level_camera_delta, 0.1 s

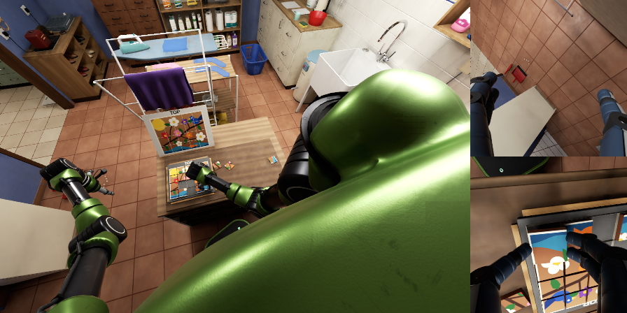R -163 922 302, -19 98 -5, -95 -20 -23, 43, tips 0 -30 145, 12 30 146, -12 30 146. L -689 773 265, -36 88 32, 66 48 -58, 126, tips 0 75 145, 12 -74 147, -12 -74 147. Base. Head -37 61. Camera 987, 0 88 48, 100 0 0

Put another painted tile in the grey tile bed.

R500511501499501503485t500509497i500492498m500492498 L500500500500500500500 B500500500 E500500
